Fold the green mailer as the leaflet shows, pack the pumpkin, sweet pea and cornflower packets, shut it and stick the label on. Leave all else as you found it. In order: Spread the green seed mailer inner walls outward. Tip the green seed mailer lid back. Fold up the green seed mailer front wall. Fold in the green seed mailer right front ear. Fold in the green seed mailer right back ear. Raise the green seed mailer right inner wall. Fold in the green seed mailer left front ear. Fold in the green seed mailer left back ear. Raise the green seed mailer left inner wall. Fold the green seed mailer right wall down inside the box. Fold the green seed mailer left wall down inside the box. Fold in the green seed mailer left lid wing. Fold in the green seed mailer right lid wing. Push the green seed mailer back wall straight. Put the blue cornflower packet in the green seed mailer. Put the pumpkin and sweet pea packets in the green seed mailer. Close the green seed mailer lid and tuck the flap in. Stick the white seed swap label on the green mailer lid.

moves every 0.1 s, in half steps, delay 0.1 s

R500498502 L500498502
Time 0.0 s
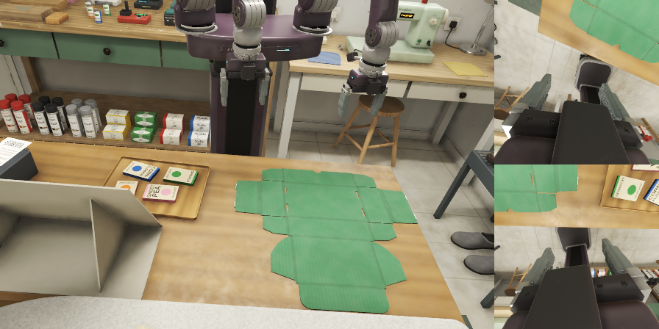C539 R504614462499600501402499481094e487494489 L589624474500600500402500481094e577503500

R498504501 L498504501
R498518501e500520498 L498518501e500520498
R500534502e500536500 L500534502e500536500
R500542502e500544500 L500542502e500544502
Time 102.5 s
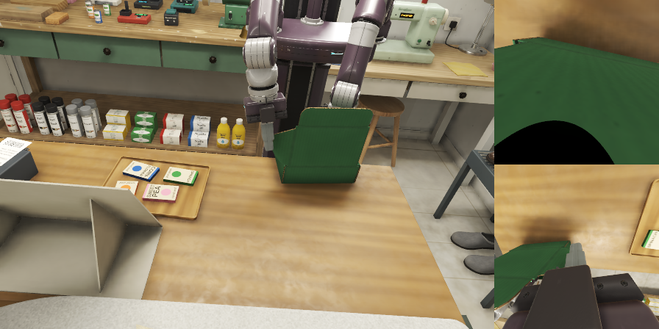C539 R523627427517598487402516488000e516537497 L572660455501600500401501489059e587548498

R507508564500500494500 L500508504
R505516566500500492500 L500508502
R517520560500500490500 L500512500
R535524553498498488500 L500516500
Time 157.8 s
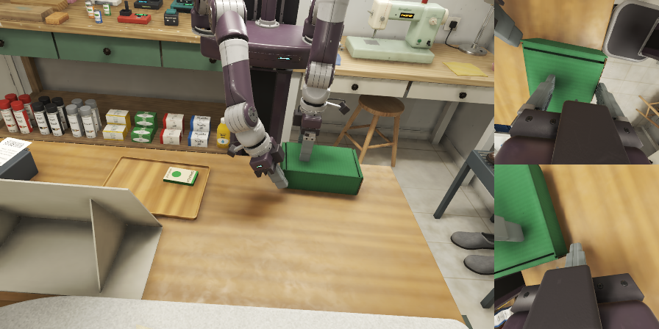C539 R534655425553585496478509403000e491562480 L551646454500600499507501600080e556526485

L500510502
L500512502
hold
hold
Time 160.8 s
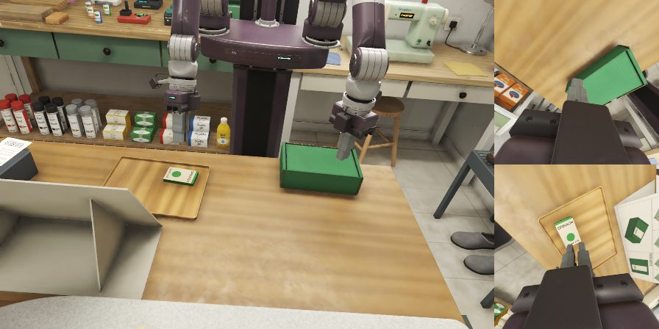C539 R461633440496593463469464412015e469521499 L568624419500600496440503580000e567527479

R383496529487506515500e447494514 Le500506496
R381494529485508517500e445500517
R379492530485510517505e447504518
R381494529487512519500e449506516
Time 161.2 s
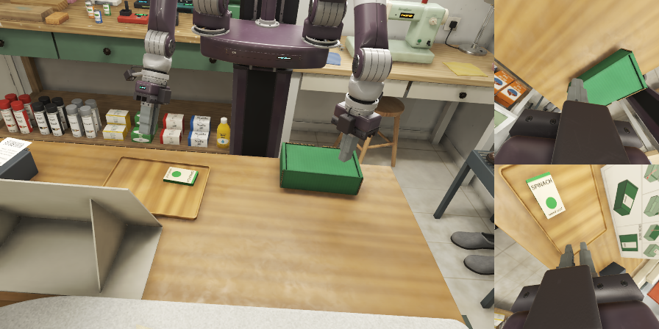C539 R438632445485587454469451418020e458520503 L569624418500600496438503578000e568528479

R385494529487512521500
R385494531487512521500
R385492531487514521505
R387492531487516523500
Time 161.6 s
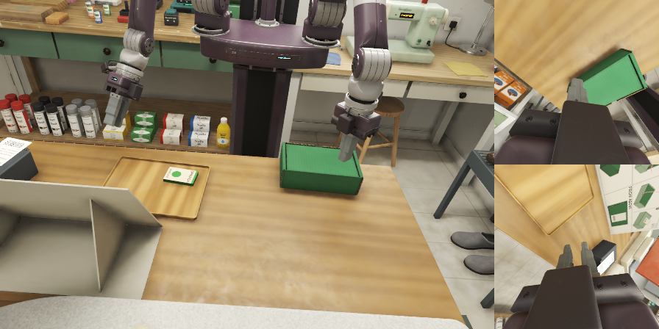C539 R414631451470579447470440426025e448521507 L569624418500600495438504578000e568528479

R387492531487516523500
R389490529483510517500
R391490527476502511505
R391490527472494507500
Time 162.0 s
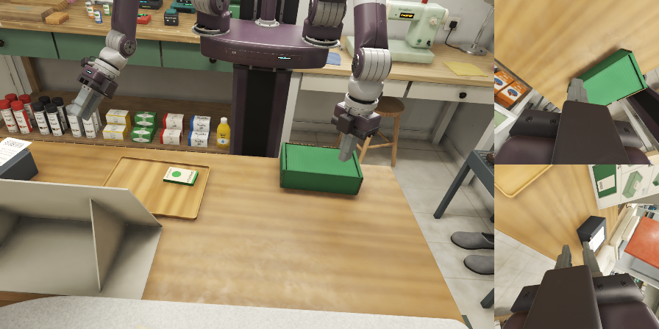C539 R390629456457568441473428436030e437526512 L569624418500600495438504578000e568528479

R397490527470490505500
R417490522474490505500
R439492519478490505503
R449492514480490503500
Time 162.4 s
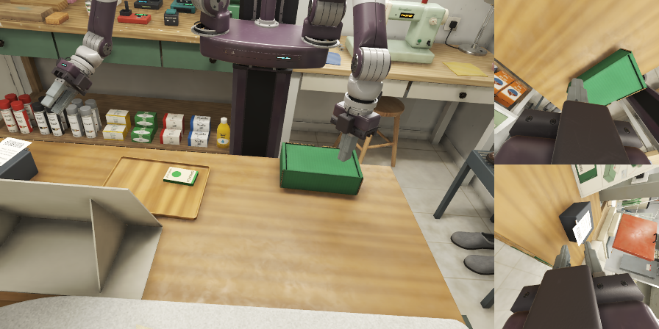C539 R371628461460554426480416450033e422533520 L568624418500600495438504578000e568528479

R451492514482490503500
R453492514482490503500
R457492514482490503500 L502498502
R459492512484490503500
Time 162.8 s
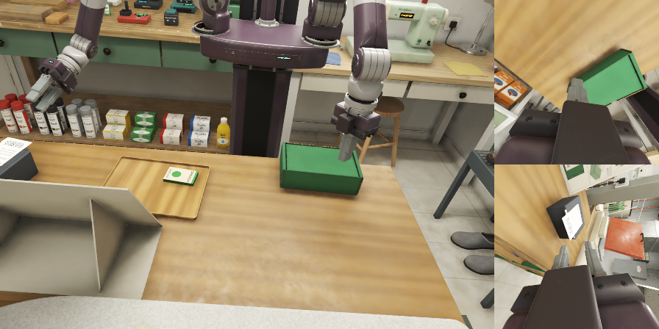C539 R360627463466543416484410460033e413541526 L569624418500600495438504578000e568528479

R460492512484490505503
R461492514486494505500
R465492514490500504500
R480494509
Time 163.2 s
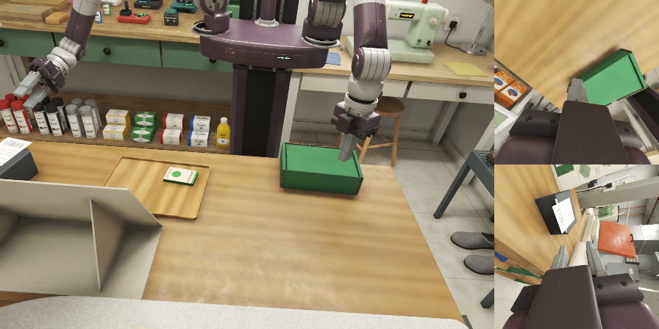C539 R351626465470533410488405470036e406549531 L569624418500600495438504578000e568528479

hold
hold
hold
R500498502
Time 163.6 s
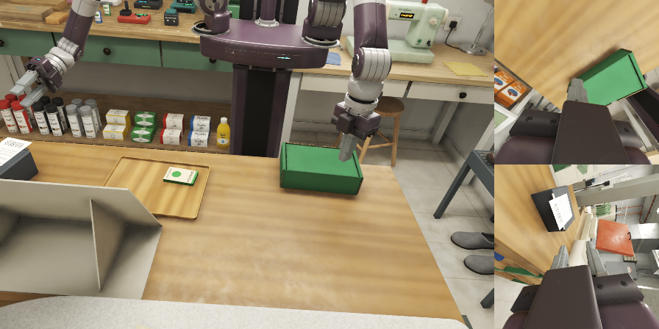C539 R349626466469531410489405471036e405551531 L569624418500600495438504578000e568528479

hold
hold
L504498502
hold
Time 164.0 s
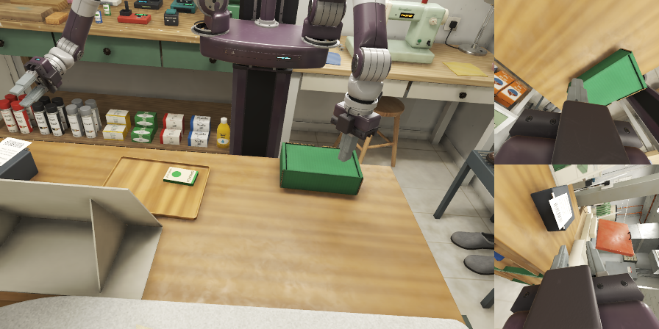C539 R349626466469531410489405471036e405551531 L569624418500600495438504578000e568528479

hold
hold
R506508490500498502500
R511522477
R516538463500496500500
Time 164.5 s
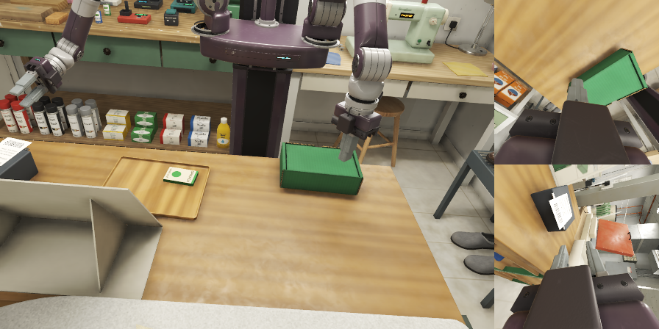C539 R349627465469531410490405471036e405552531 L569624418500600495438504578000e568528479

R520550453500494500500
R520554445500492500500
R515548443498494500500
R508534450
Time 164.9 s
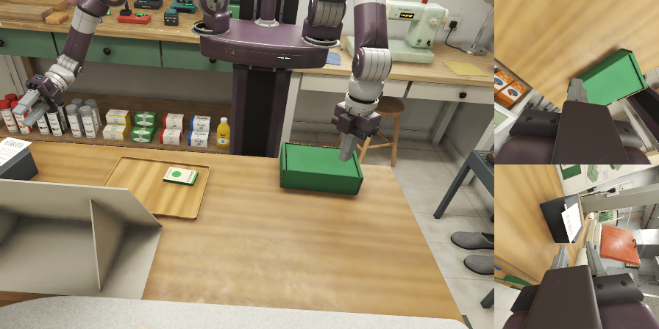C539 R353637455474531409491405470036e405562525 L569624418500600495438504578000e568528479

R500518458
R496506466500500500500
R497502474500500500478
R497500486
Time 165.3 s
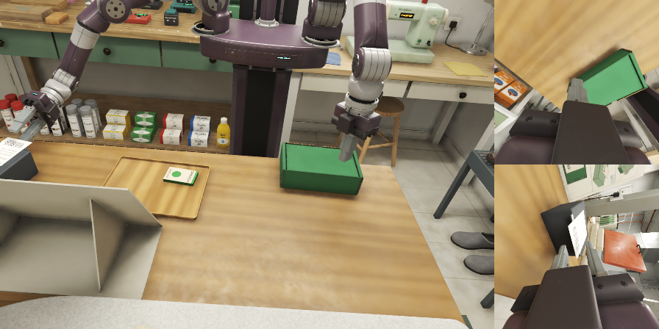C539 R353643445475531408491405470036e406571519 L569624418500600495438504578000e568528479

R500500498500500500469
R500498502
hold
R502506504502502500500
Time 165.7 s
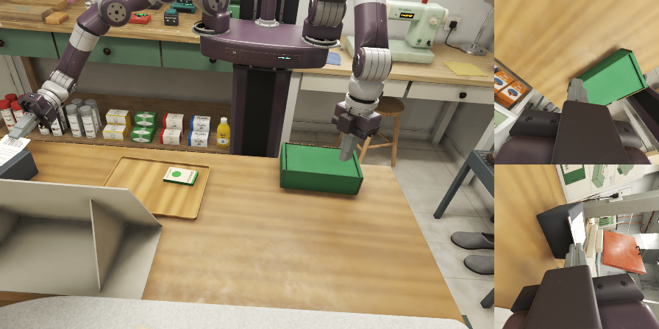C539 R352643443475530408492405471000e406573518 L569624418500600495438504578000e568528479

hold
hold
hold
R502492506
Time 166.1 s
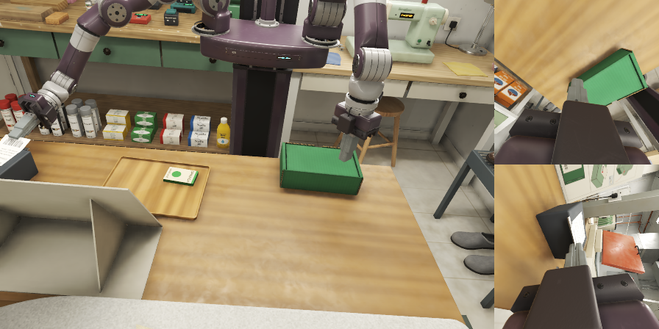C539 R352643443475529408492404472000e407573518 L569624418500600495438504578000e568528479

R502474508
R505452514
R511438520
R523432521
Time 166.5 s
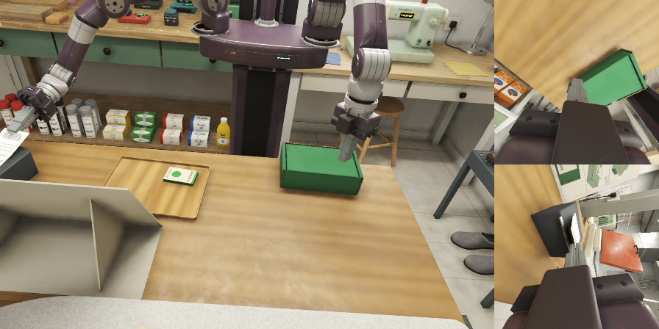C539 R353636444474531408492405471000e407567519 L569624418500600495438504578000e568528479

R541436520502498500500
R571458513
R598482502500496500500
R610494497500494500500
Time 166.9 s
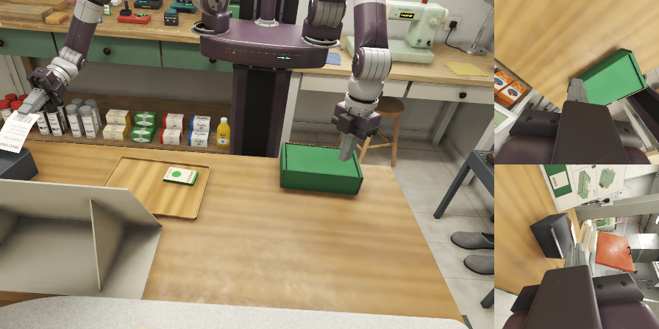C539 R364626448475532409492405470000e411550520 L569624418500600495438504578000e568528479

R612498495
R614498497502496500500
R614498497502496500500
R614498497500496498500
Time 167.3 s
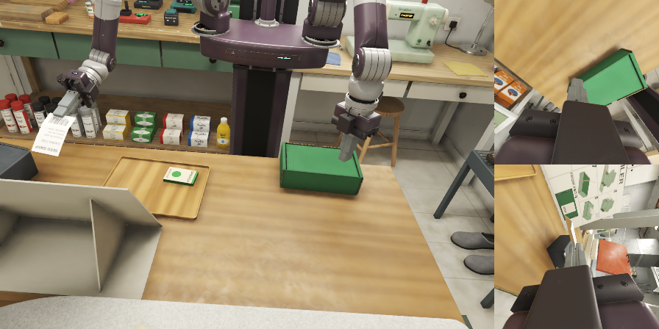C539 R388625447477533408492405468000e420543516 L569624418500600495438504578000e568528479

R614498497500494498500e545482470 Le500504498
R614498497
R612496495500496500500
R612496497500496500500
